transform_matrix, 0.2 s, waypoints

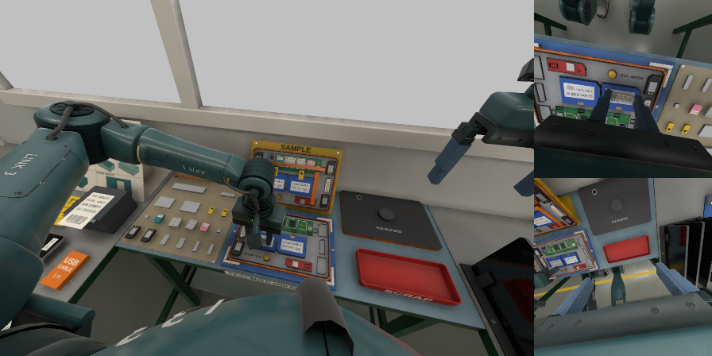R 386 -255 1058, 0 0 -100, 0 -100 0, 110. L 362 90 808, -1 1 -100, 7 100 1, 39. Base. Head 12 43. Camera 110 17 1266, 71 15 -69, 21 -98 0
right matrix: 1.000 0.000 0.001 0.386 0.000 -1.000 0.000 -0.255 0.001 0.000 -1.000 1.058; gripper: 0.110
left matrix: -0.997 0.073 -0.007 0.362 0.073 0.997 0.008 0.090 0.007 0.007 -1.000 0.808; gripper: 0.039
base: 0.000 0.000 0.000
head: 0.209 0.758

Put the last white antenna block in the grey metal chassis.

left matrix: -0.914 0.405 -0.004 0.368 0.405 0.914 0.004 0.058 0.005 0.002 -1.000 0.808; gripper: 0.035
